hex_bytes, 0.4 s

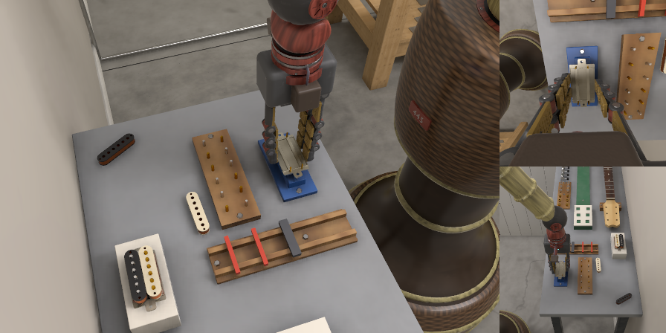R 58 592 478, 1 100 0, -95 1 -31, 40. Camera 644, 0 80 60, 100 0 0

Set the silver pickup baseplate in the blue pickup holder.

7F6807854800800800BCB
